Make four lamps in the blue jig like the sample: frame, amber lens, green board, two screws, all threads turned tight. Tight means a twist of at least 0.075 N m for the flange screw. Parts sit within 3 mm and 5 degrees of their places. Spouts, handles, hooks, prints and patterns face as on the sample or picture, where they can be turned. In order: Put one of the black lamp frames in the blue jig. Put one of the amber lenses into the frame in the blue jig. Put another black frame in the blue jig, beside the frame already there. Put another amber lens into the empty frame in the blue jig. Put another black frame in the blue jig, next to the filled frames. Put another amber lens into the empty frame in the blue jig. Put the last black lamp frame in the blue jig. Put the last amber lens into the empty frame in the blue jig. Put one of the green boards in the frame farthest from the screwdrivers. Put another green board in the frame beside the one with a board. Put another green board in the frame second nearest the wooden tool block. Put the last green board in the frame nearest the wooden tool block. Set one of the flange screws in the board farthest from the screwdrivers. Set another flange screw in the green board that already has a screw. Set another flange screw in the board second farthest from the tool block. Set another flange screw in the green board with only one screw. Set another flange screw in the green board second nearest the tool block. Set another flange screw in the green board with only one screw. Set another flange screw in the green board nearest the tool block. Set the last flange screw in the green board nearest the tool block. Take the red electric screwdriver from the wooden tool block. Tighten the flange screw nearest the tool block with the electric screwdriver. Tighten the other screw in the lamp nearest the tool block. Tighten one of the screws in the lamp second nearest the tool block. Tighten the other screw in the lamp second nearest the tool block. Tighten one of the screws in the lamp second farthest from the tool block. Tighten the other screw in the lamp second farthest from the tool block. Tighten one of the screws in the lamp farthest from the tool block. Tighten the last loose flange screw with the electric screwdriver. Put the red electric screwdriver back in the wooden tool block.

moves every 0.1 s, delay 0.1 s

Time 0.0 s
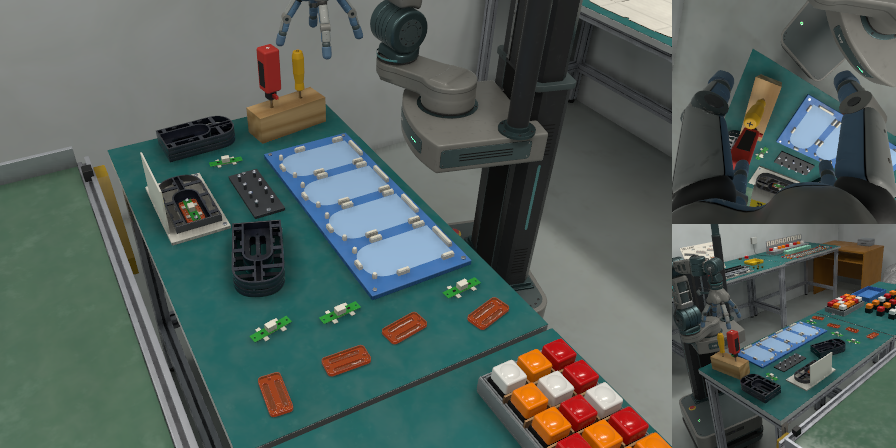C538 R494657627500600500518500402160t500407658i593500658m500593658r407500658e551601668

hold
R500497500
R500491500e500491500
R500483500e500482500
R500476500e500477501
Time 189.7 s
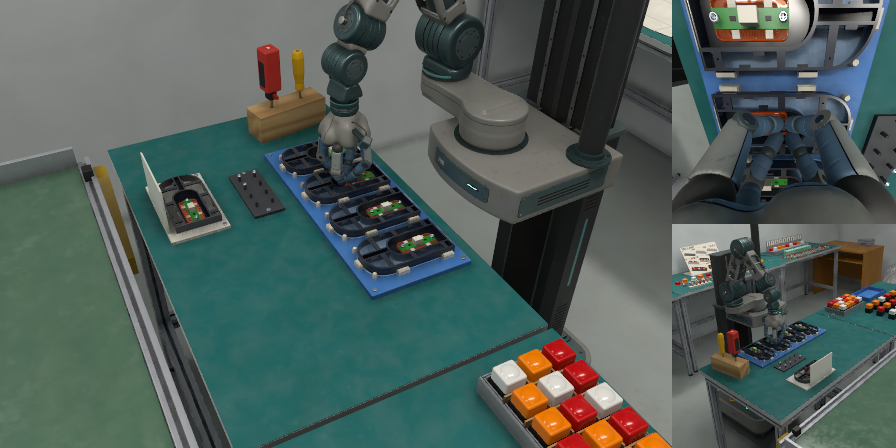C538 R507707556500600500406500534010t500486657i515500657m500515657r486500657e543585581

Rt500499500
Rm500501500r499500500
Ri501500500
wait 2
R500497500
R499493500t500498500i501500500m500501500r498500500
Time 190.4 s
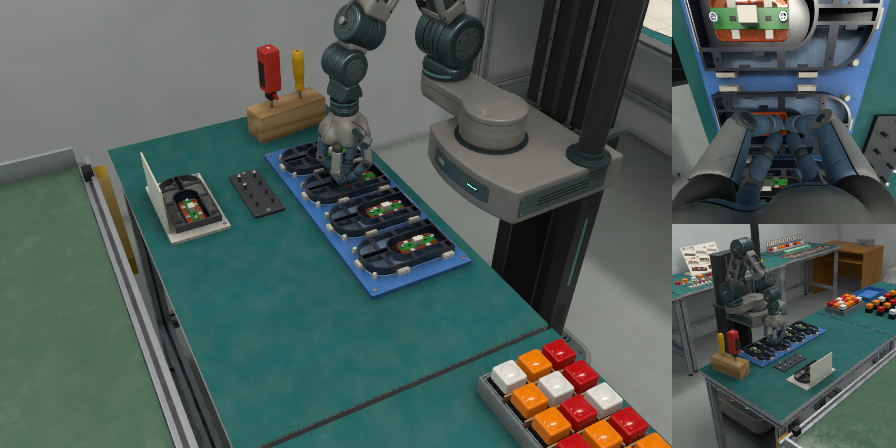C538 R507707556500600500406500534012t500485657i516500657m500516657r485500657e543585581

R497489500
R493489500r499500501
R483493500
R473498499
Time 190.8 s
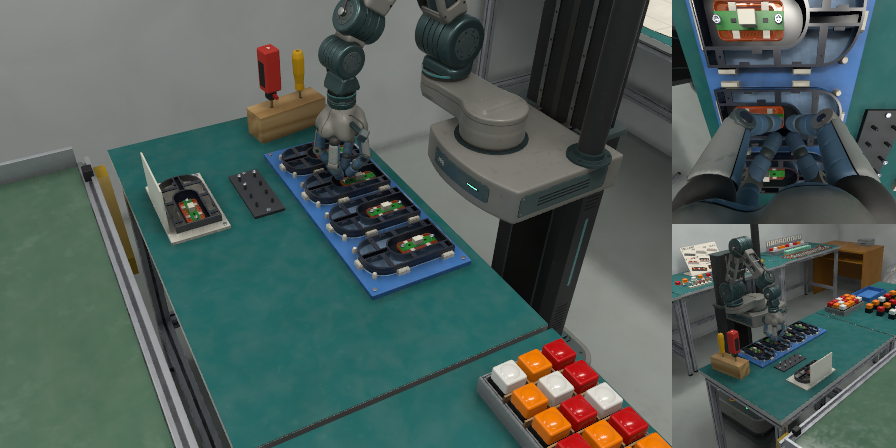C538 R505703556500600500406500534015t500483657i516500657m500516657r483500657e544583583

R462500499
R454500499
R449500499
R448500500
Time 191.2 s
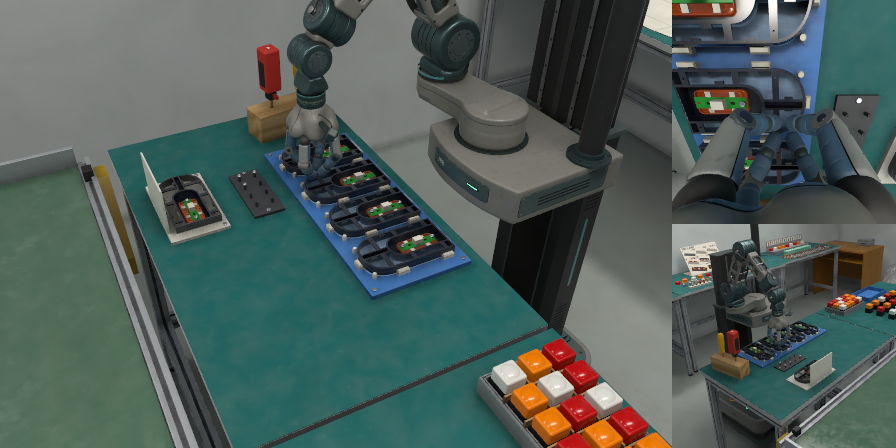C538 R487703556501600500406501534015t500483657i517500657m500517657r483500658e535586580

R448500500
R449500499
R451501499
R456501499e472519494
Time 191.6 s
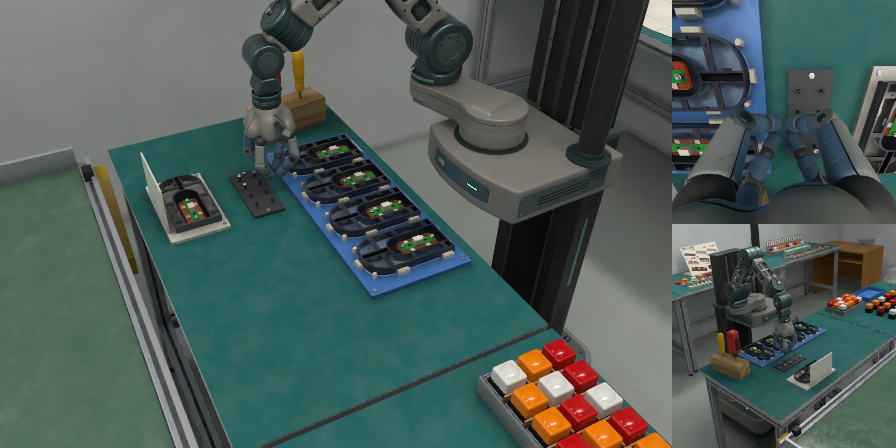C538 R465703556501600500406501534015t500483657i517500657m500517657r483500658e520593577

R466504500e479516496
R477509500e483514496
R488514499
R496516500
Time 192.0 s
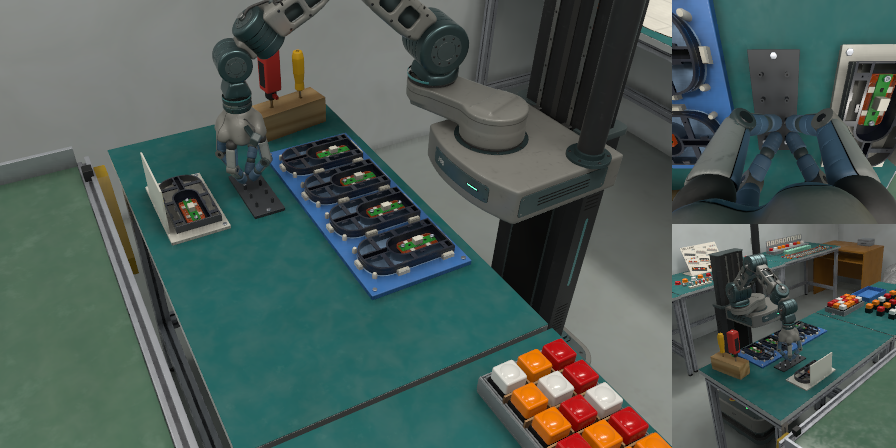C538 R452706556501600500406501534015t500483657i517500657m500517657r483500658e510600575

R499513501
R500508500
hold
hold
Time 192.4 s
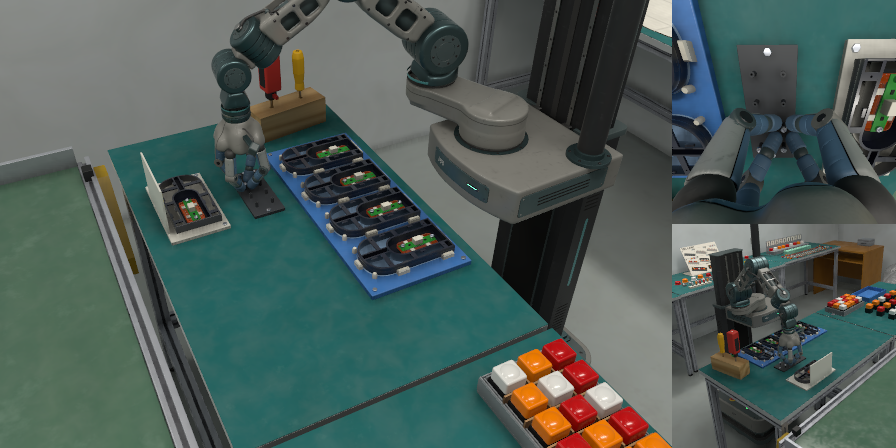C538 R451710556500600500406500534015t500483657i517500657m500517657r483500658e507603574

hold
Rt500504500i496500500m500496500r505500499
Rr505500499
Rt500504500i496500500m500496500r504500500
Rt500501499i498500499m500498499r502500499
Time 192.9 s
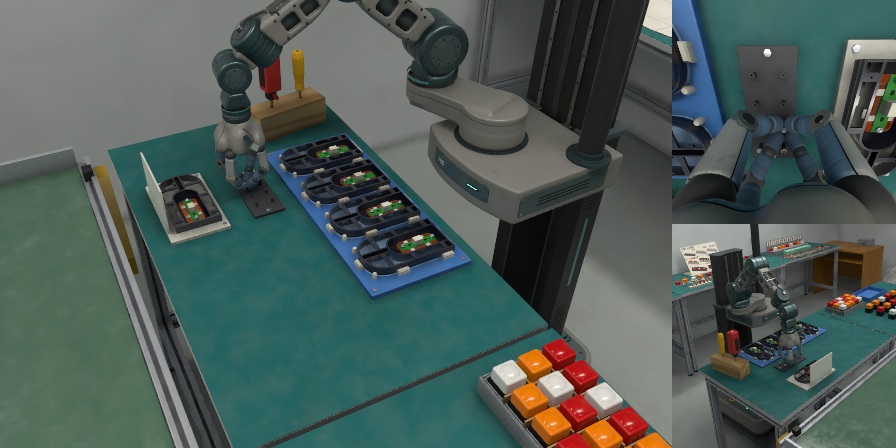C538 R451710556500600500406500534008t500486657i514500657m500514657r487500657e507603574

Ri498500499m500498499r502500499
hold
hold
hold
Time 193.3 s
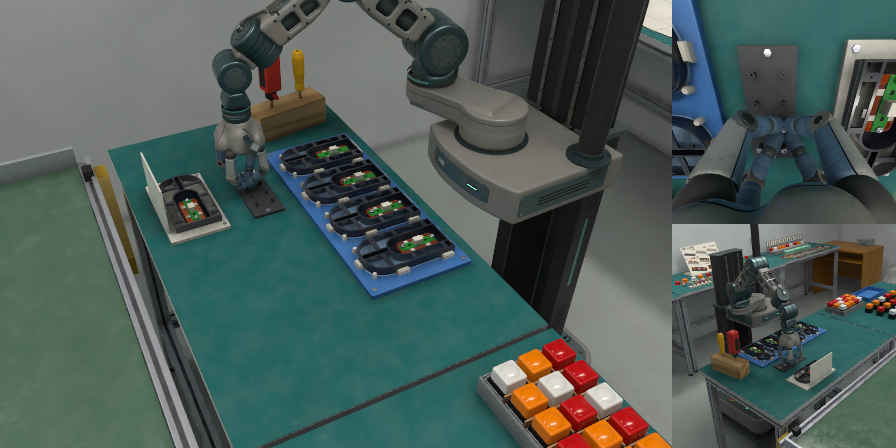C538 R451710556500600500406500534008t500486656i513500657m500513657r487500657e507603574

R500496500
R500492500
R501484500
R503478500
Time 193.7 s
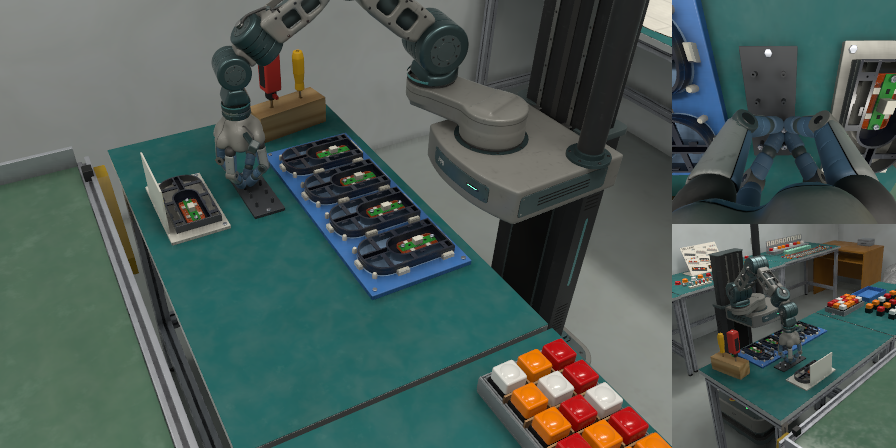C538 R452708556500600500406500534008t500486656i513500657m500513657r487500657e508602574

R509481501
R517489502
R529496504
R539499505
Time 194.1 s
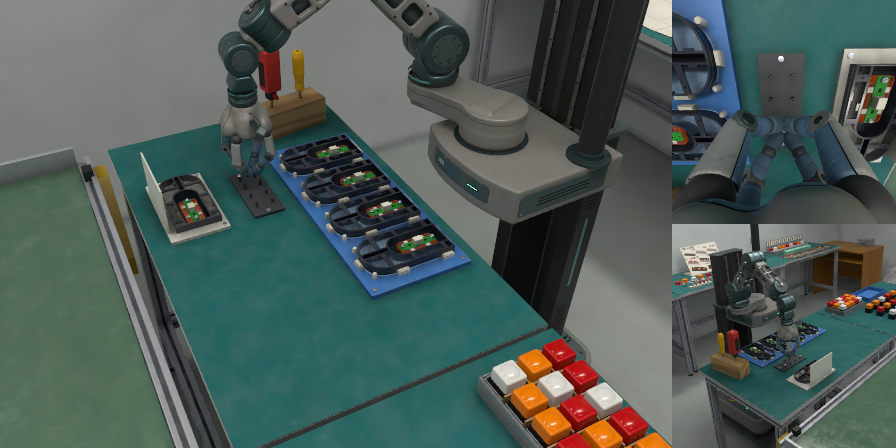C538 R457701557500600500406500534008t500486656i513500657m500513657r487500657e513597576

R546499505
R550499505
R552500506e535487512
R552500506
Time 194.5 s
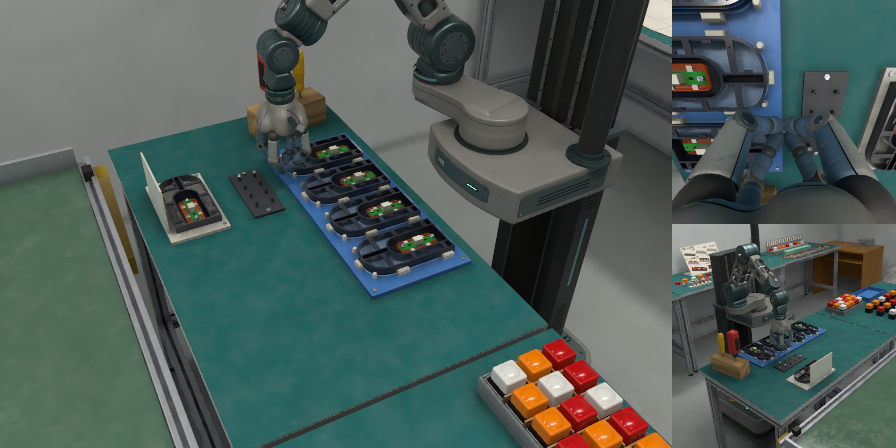C538 R477701558499600500406500534008t500486656i513500657m500513657r487500657e526590579

R552500506
R551500505
R551500506
R551500507
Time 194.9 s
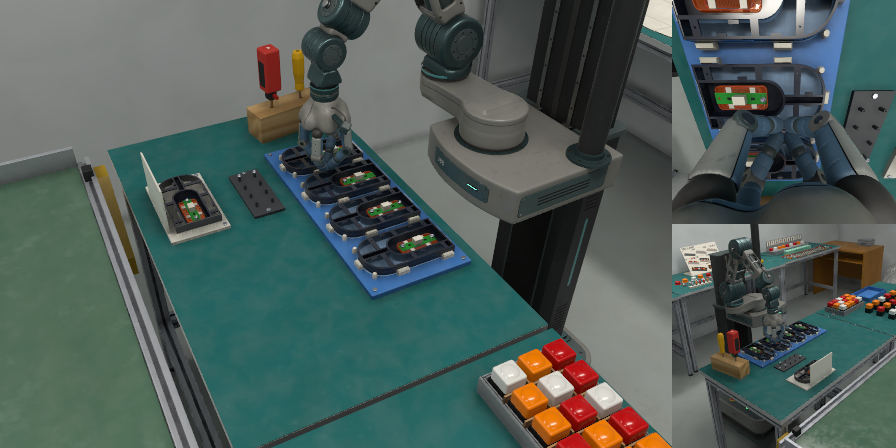C538 R499701561499600500406499534008t500486656i513500657m500513657r487500657e541584584

R547500506e533495513
R541500504e531498511
R530500503e523500507
R519501502e515501504
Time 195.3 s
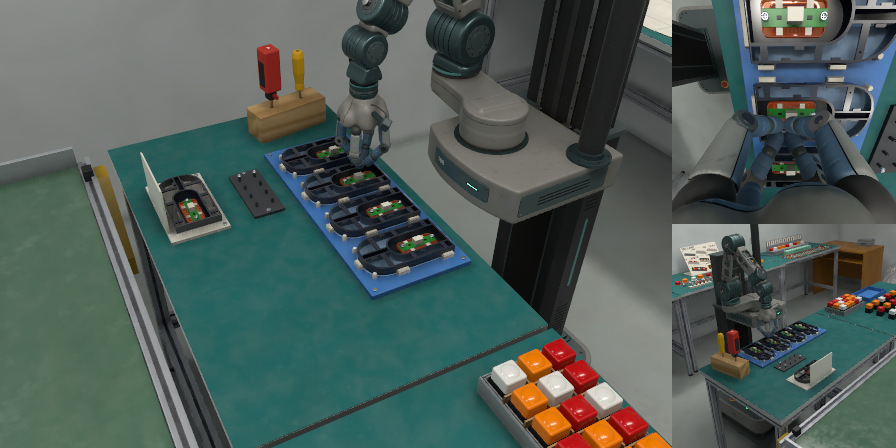C538 R518701563499600500406499534008t500486656i513500657m500513657r487500657e556581589

R509504501e506502500
R504505500e500502498
Re499502498
hold
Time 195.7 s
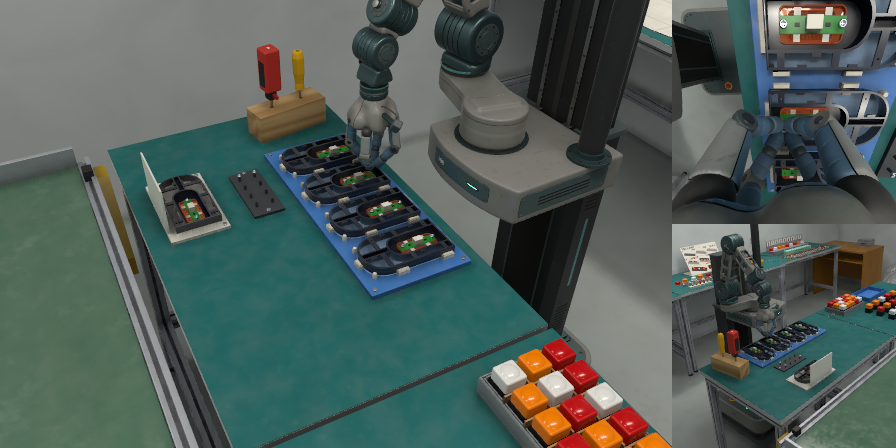C538 R522703563500600500406500534008t500486656i513500657m500513657r487500657e560582590

hold
hold
hold
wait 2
R500502500
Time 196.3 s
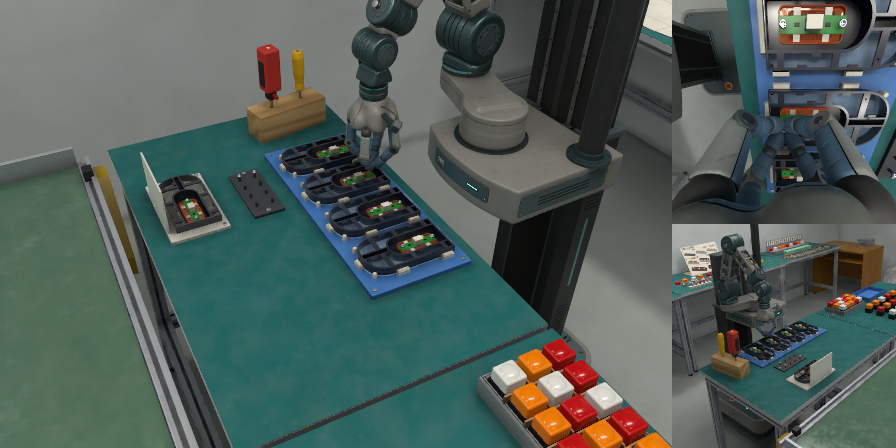C538 R522703563500600500406500534008t500486656i513500657m500513657r487500657e560582590

R499504500
R499509500
R500512500500499500500
R500510500
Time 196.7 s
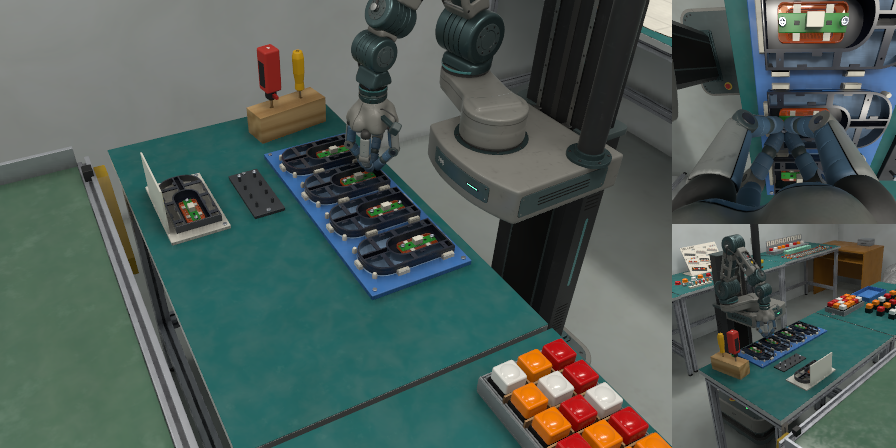C538 R522705563500600500406500534008t500486656i513500657m500513657r487500657e558583588

R500505500
R500502500
hold
hold
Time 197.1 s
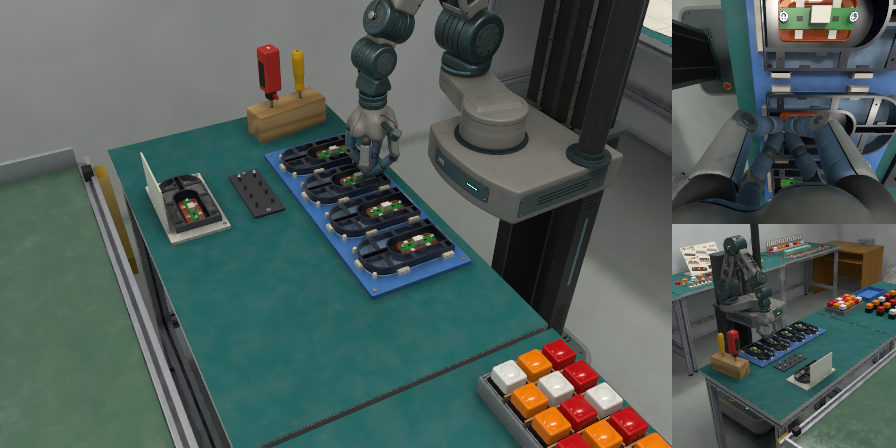C538 R522708563500600500406500533008t500486656i513500657m500513657r487500657e556583587

hold
Ri499500499m500500499r501500499
Rt500499501i501500500m500502500r498500500
Rt500498501i503500500m500503500r497500500
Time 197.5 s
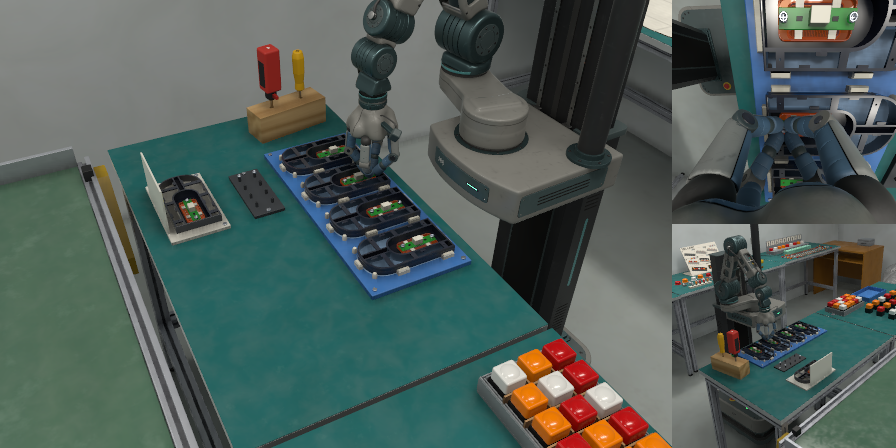C538 R522708563500600500406500533008t500486656i513500657m500513657r487500657e556583587

Ri503500501m500503501r497500501
hold
hold
hold
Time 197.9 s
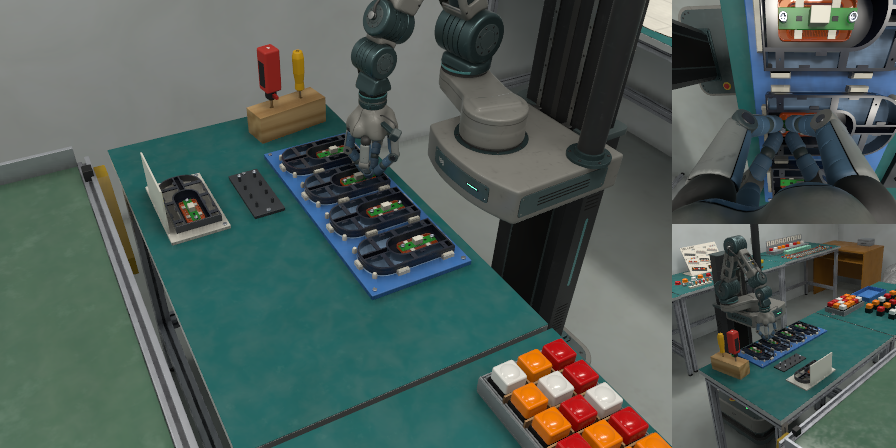C538 R522708563500600500406500533012t500485657i516500657m500516657r485500657e556583587

hold
Rt500499501
Rr499500500
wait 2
R500496501t500499500
R500492501t500497500i501500500m500501500r498500500
R498488501
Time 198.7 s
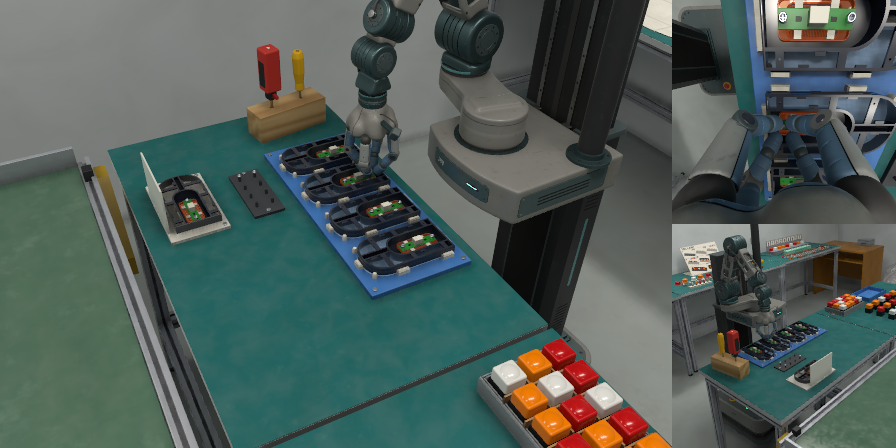C538 R522706563500600500406500533013t500484658i516500658m500516657r484500657e556583587

R493486500t500499500r499500500
R483490500t500501500
R473496501
R461500502
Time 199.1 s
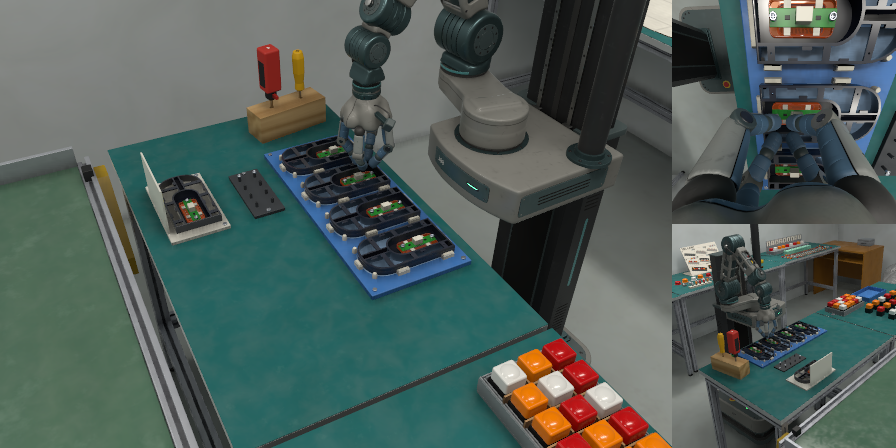C538 R517702564500600500406500533015t500483658i517500658m500517657r483500657e558582589

R454500503
R450500503
R448500503
R448500503
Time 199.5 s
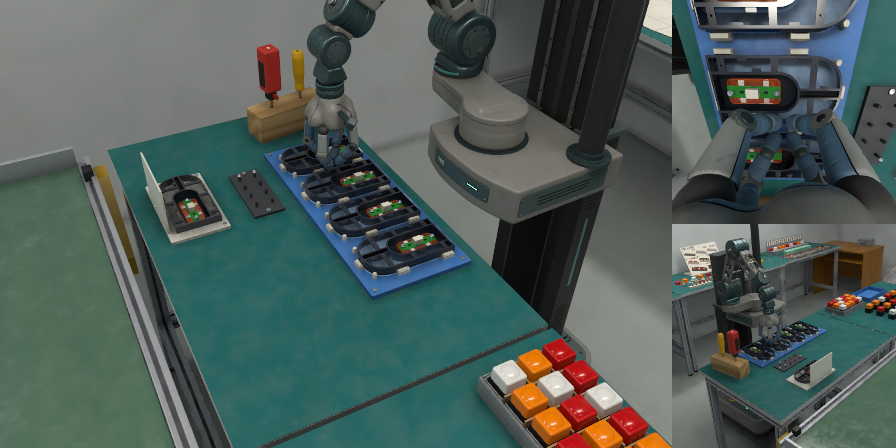C538 R497702565501600500406501533015t500483658i517500658m500517657r483500657e545586587

R448500503
R448500503e468516496
R448501503e467519496
R452501503e469518496
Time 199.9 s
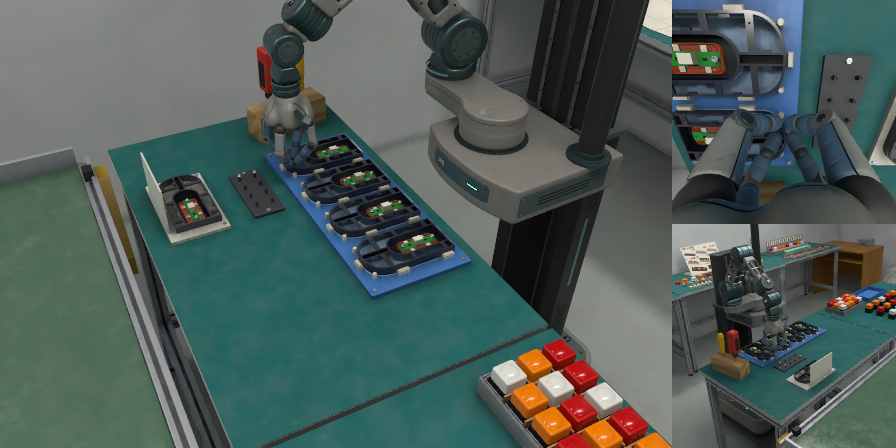C538 R475702567501600500406501533015t500483658i517500658m500517657r483500657e530592585

R457502503
R467506502
R477511501
R488515500
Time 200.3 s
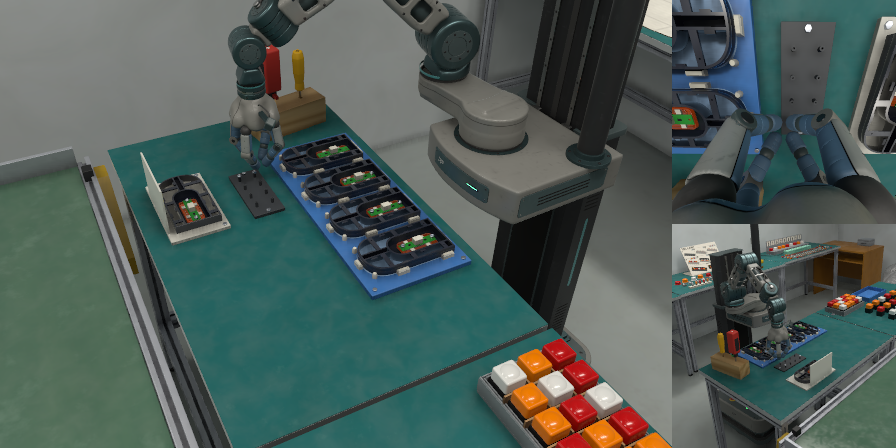C538 R458704568501600500406501533015t500483658i517500658m500517657r483500657e517599584

R495517500
R499513500
R500507500
R501503500
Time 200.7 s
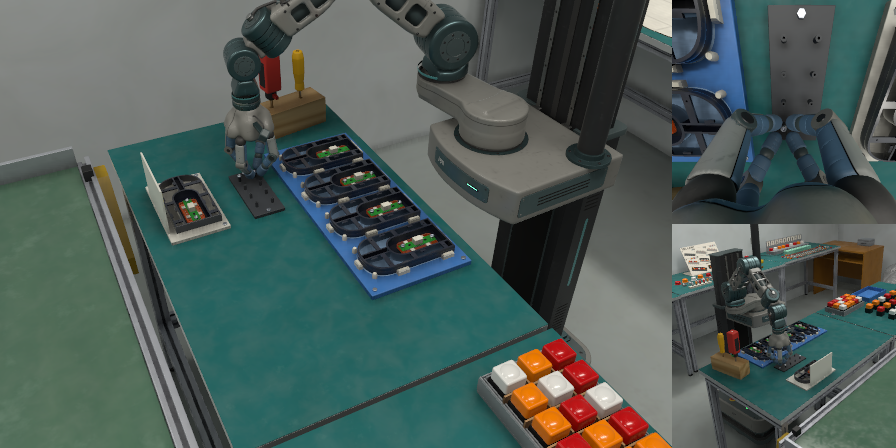C538 R456710568500600500406501533015t500483658i517500658m500517657r483500657e513603582

hold
hold
Rt500505500i495500500m500495500r505500500
hold
Rr505500500
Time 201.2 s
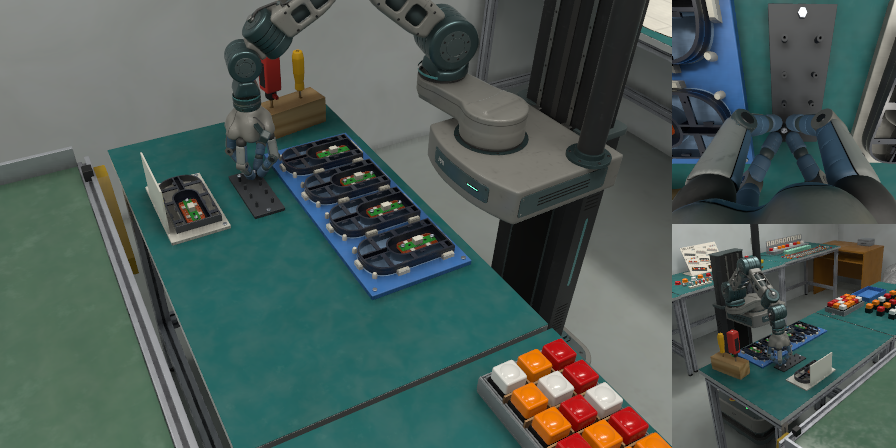C538 R456710568500600500406500533013t500484658i516500658m500516658r483500657e513603582

Rt500503498i496500498m500496498r503500498
hold
Rt500502499
hold
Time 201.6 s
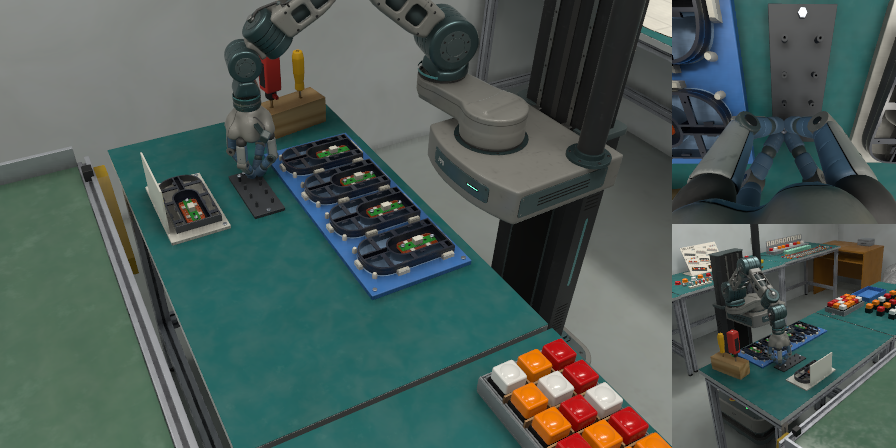C538 R456710568500600500406500533006t500488657i513500657m500513657r487500657e513603582

hold
R500496500m500498499r502500500
R500492500
R500484500
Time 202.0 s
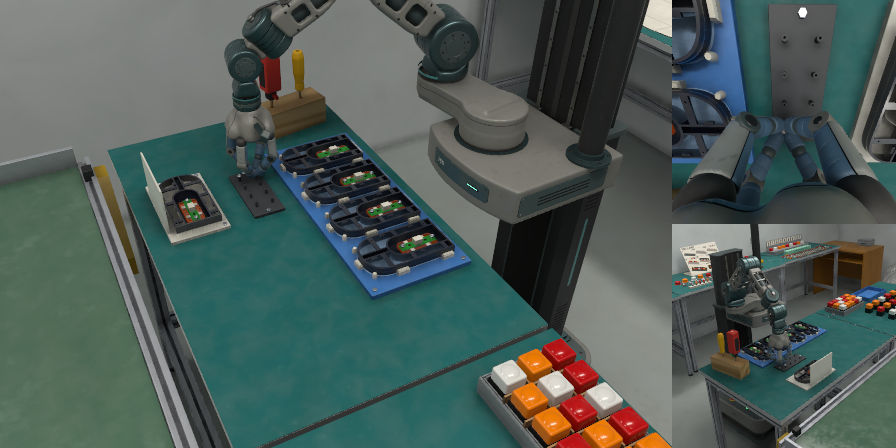C538 R456710568500600500406500533006t500488657i513500657m500513657r487500657e513603582

R502479501
R508482504
R515489507
R525495511
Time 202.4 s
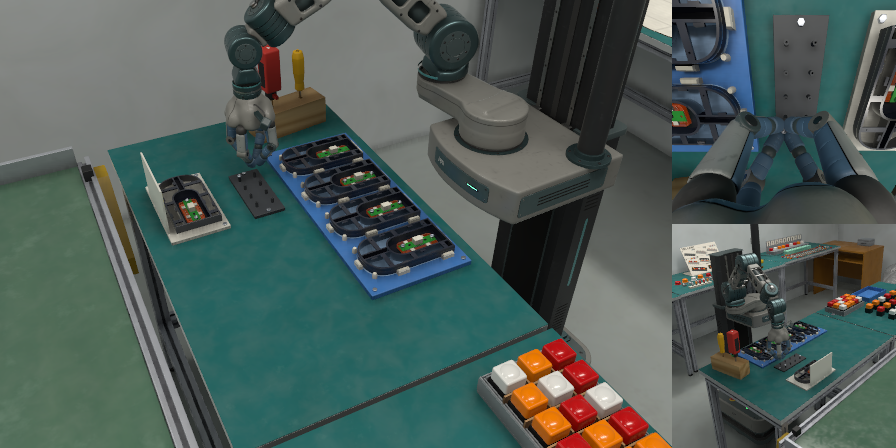C538 R457703569500600500406500533006t500488658i513500657m500513657r487500657e517599584

R534498515
R541499519e532487515
R544500521e535487516
R546500521e536486515
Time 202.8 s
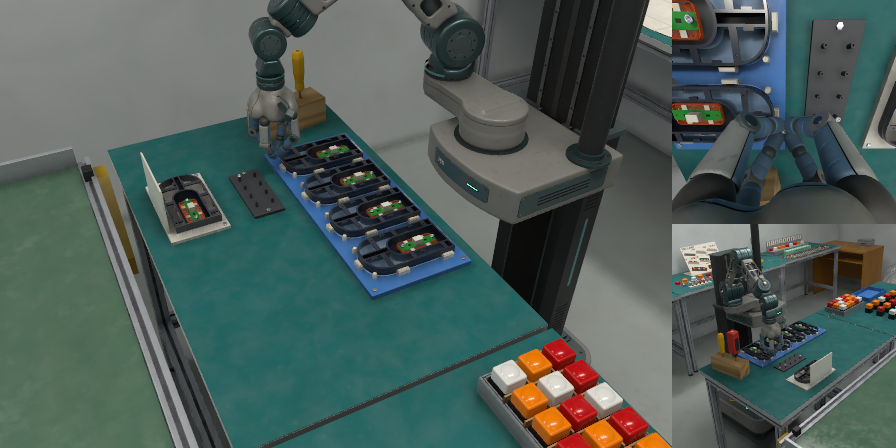C538 R471701574500600500406500533006t500488658i513500657m500513657r487500657e528593588

R546500520e536488514
R546500521
R546500521
R542500519
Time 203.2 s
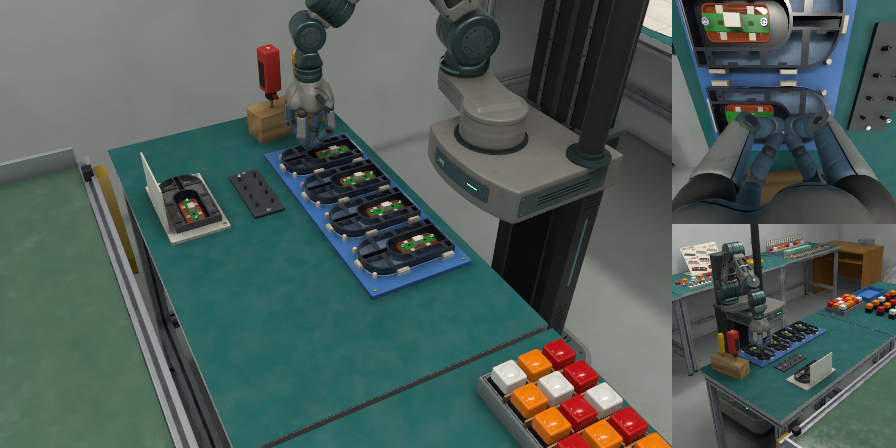C538 R491701583499600500406500533006t500488658i513500657m500513657r487500657e544588594

R536500516
R526500512
R516501507
R508504503
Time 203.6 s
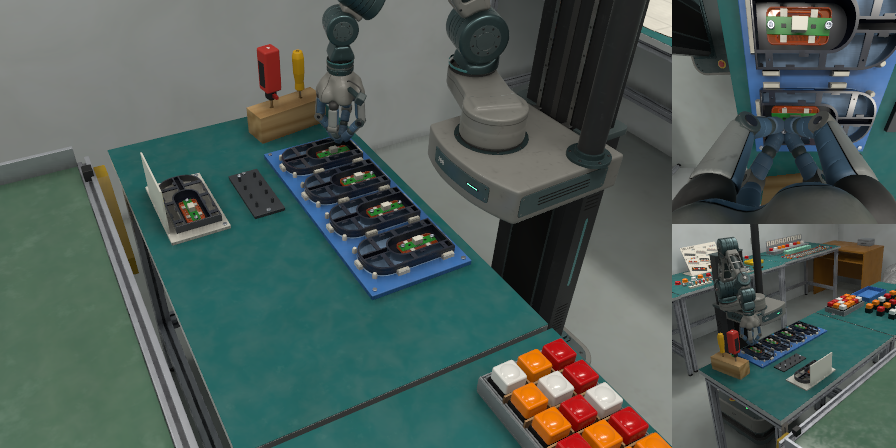C538 R506701590499600500406500533006t500488658i513500657m500513657r487500657e556584598

R503505501
hold
hold
hold
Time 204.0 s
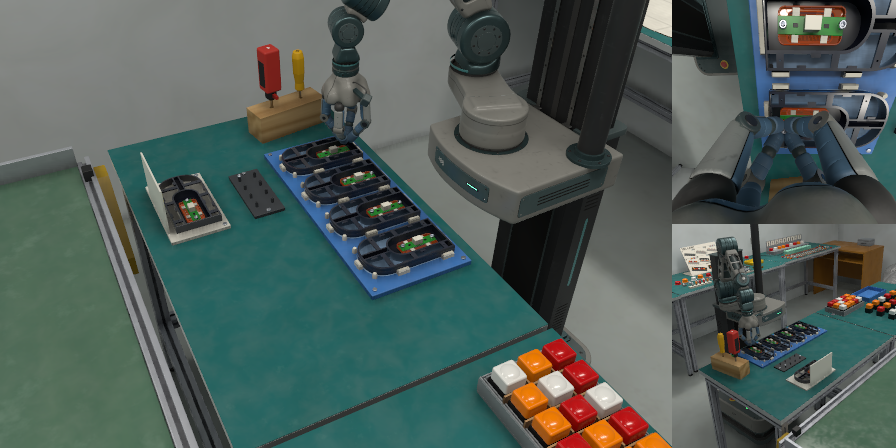C538 R508703591500600500406500533006t500488658i513500657m500513657r487500657e556584598

Ri499500499r503500498
hold
hold
hold
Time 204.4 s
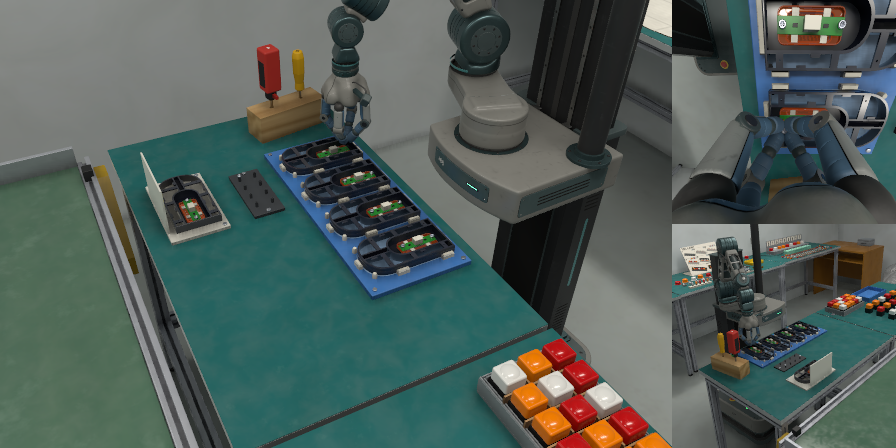C538 R508703591500600500406500533006t500488657i513500657m500513657r487500657e556584598

R500502501
R500505501
R501509500
R501511500
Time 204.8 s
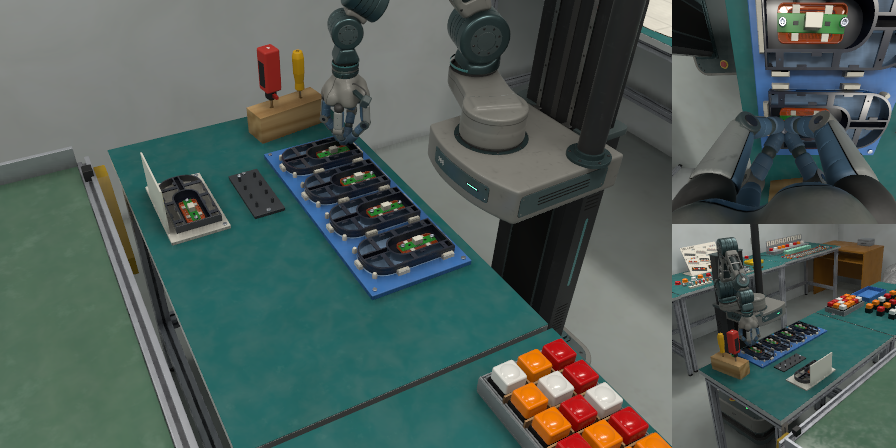C538 R508704591500600500406500533006t500488657i513500657m500513657r487500657e555584598

R500509500
R500506500
R500503500
hold
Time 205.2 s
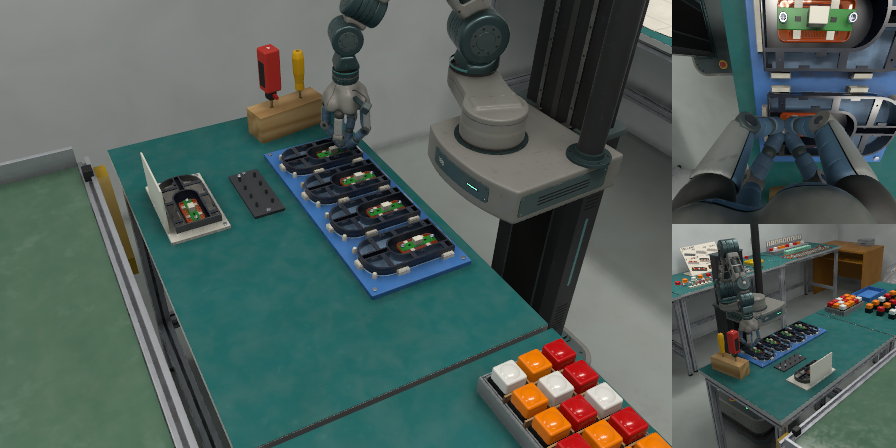C538 R508708591500600500406500533006t500488657i513500657m500513657r487500657e552585598

hold
Ri498500500r501500500
Rt500501500i499500500m500499500
Rt500499500i501500500m500501500r499500500
Rt500497500i503500500m500503500r498500500
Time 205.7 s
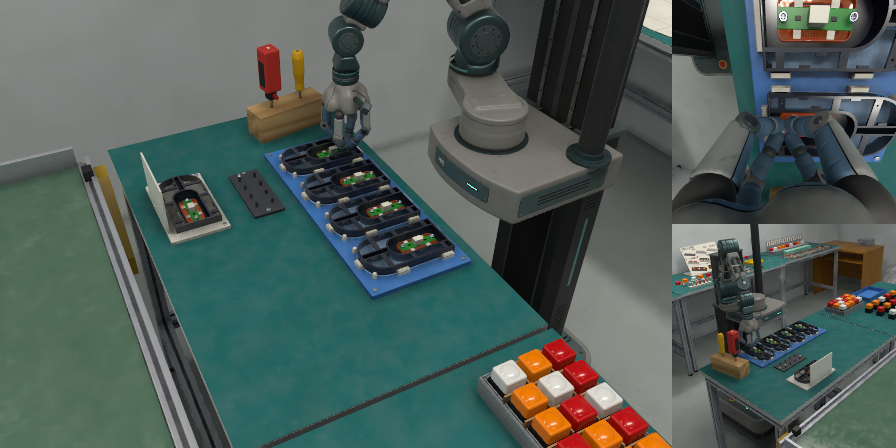C538 R508708591500600500406500533007t500487658i513500657m500513657r487500657e552585598

hold
Ri501500500
Rt500498500m500500499r500500499
Rm500499500r501500500
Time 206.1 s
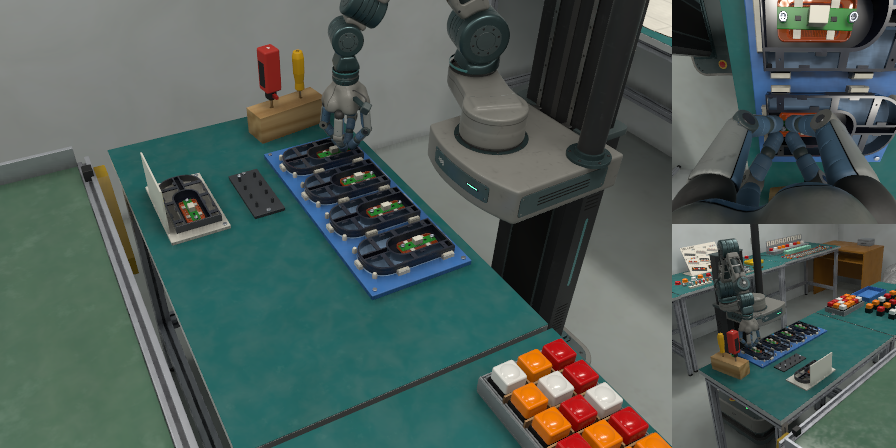C538 R508708591500600500406500533012t500485657i515500657m500515657r486500657e552585598

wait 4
R500496500
R500491500t500497501i501500500m500501500r499500500
R498487499
R493486497t500499500m500502500r498500500
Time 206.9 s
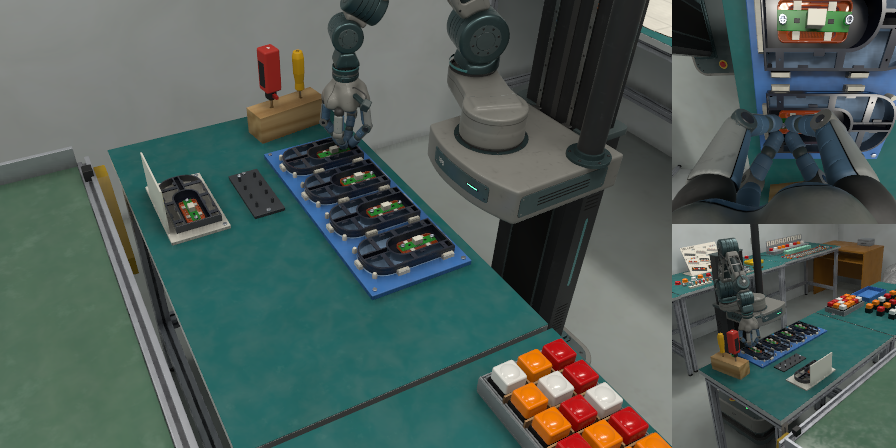C538 R508705591500600500406500533013t500483658i516500657m500515657r486500657e554585598

R484491493r498500500
R475497488i501500500
R465500483
R457500480
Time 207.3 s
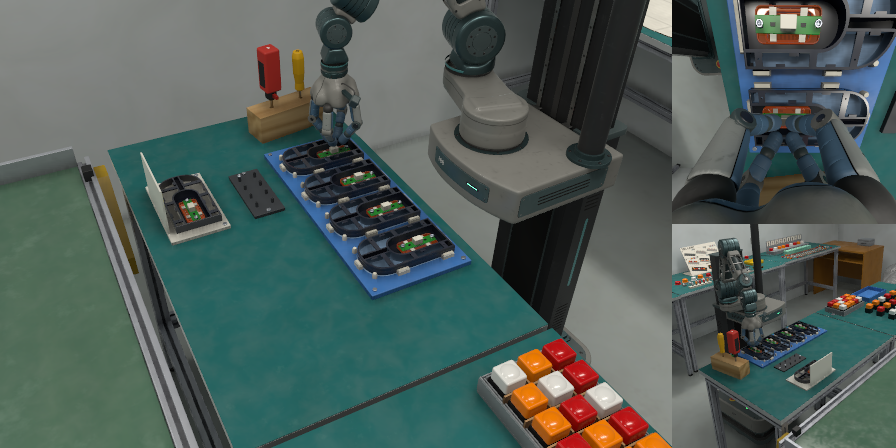C538 R500702587500600500406500533015t500483658i517500657m500517657r484500657e551585597

R454500479e466513488
R453500479e465514487
R453500478e465514486
R452500478e466516486
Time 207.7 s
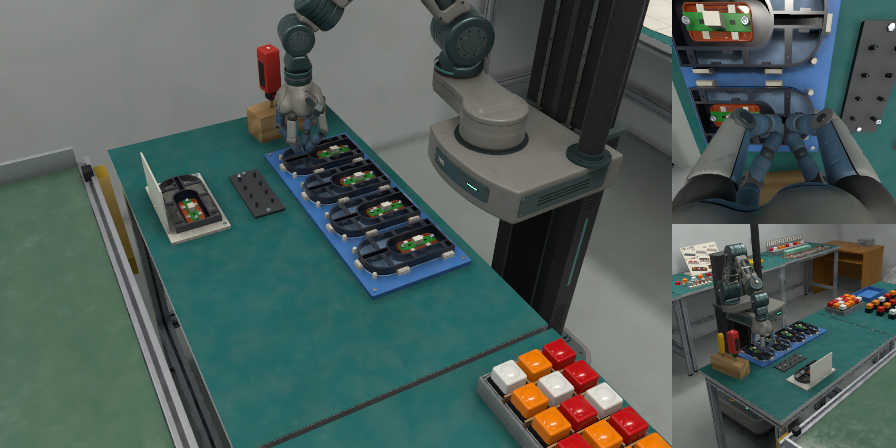C538 R480702579501600500406501533015t500483657i517500657m500517657r484500657e536590592

R453500478
R454500478
R455501479
R460502481
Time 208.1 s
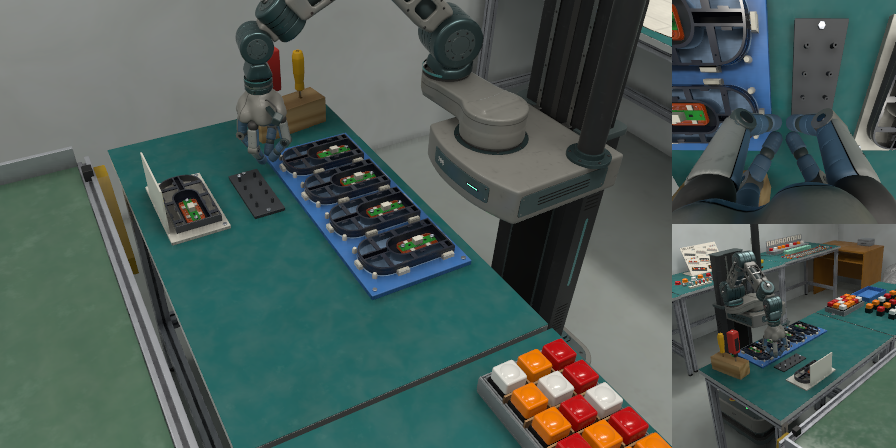C538 R460702570501600500406501533015t500483657i517500657m500517657r484500657e521597585

R470505486
R479510491
R489515495
R495517498
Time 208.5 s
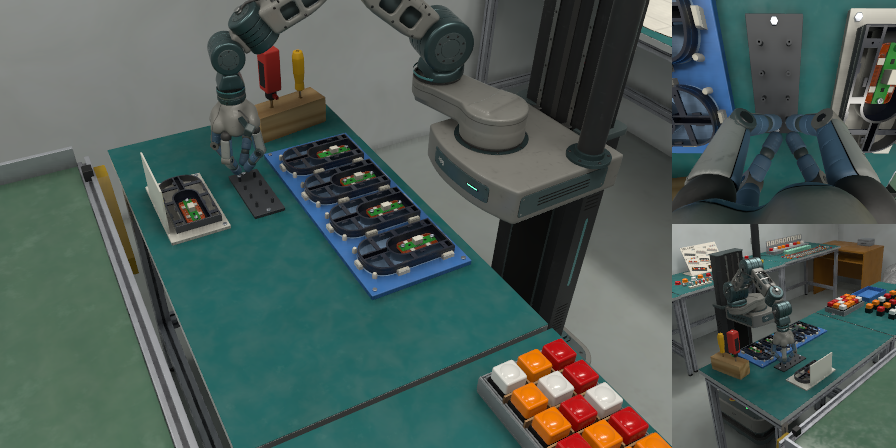C538 R448705564501600500406501533015t500483657i517500657m500517657r484500657e509604580

R499513500
R500508500
hold
hold
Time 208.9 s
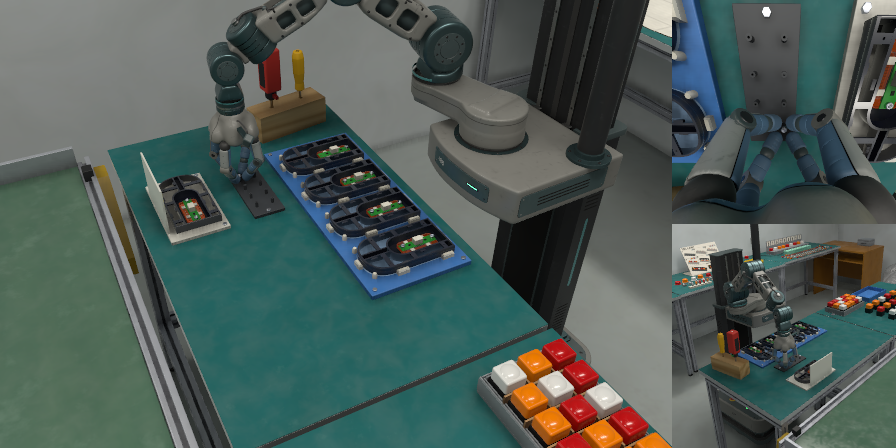C538 R448710564500600500406500533015t500483657i517500657m500517657r484500657e507606579

hold
Rt500505500i495500500m500496500r504500500
hold
Rt500505500m500495500r504500500
Rt500502499i497500499m500497499r503500499
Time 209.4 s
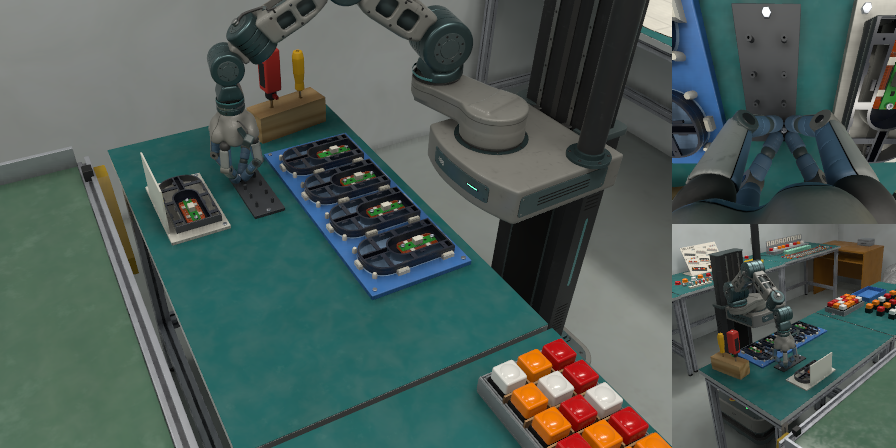C538 R448710564500600500406500533009t500486658i514500657m500514657r486500657e507606579

hold
hold
R500496500
R500491500
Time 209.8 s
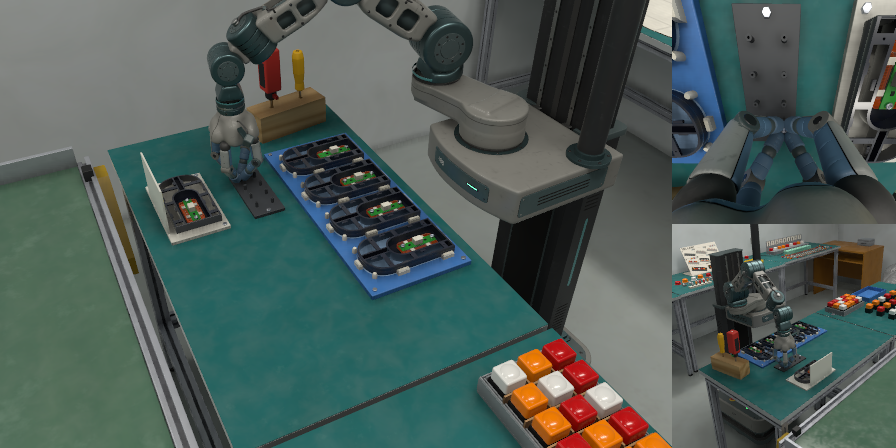C538 R448710564500600500406500533007t500487657i513500657m500513657r487500657e507606579

R501484501e507494503
R503479501e510493504
R509482504
R517489507
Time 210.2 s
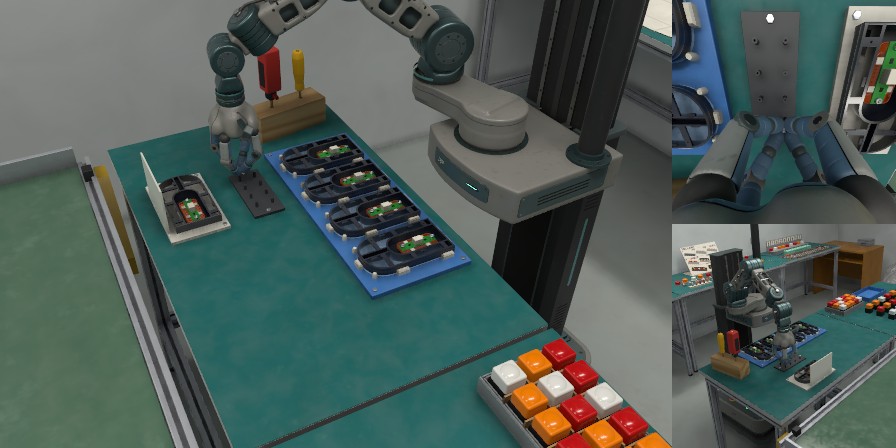C538 R448704564500600500406500533007t500487657i513500657m500513657r487500657e509604580

R528495512
R537498517
R544500520
R547500521
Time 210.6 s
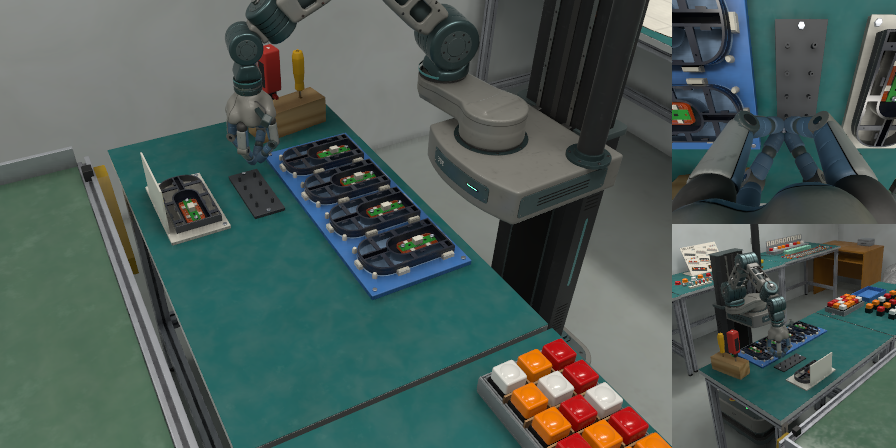C538 R459701569500600500406500533007t500487657i513500657m500513657r487500657e519598584

R548500521
R547500521
R544500520
R539500517e533491513
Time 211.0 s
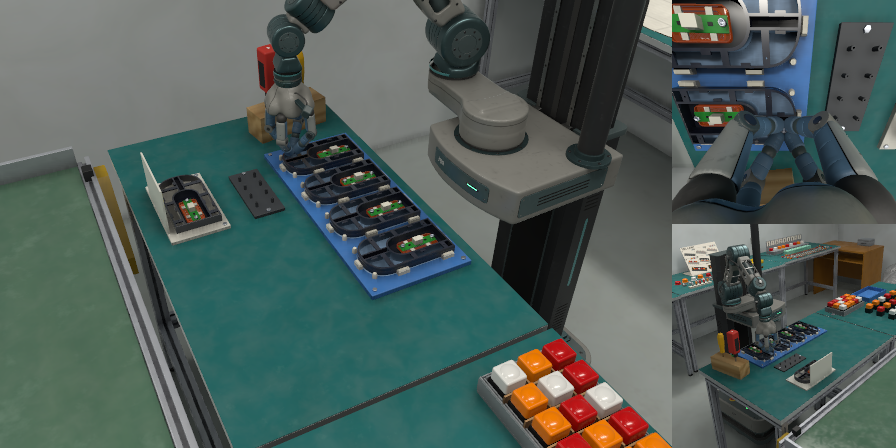C538 R480701578499600500406500533007t500487657i513500657m500513657r487500657e534590591

R529500513
R519501508
R508504503
R503505501
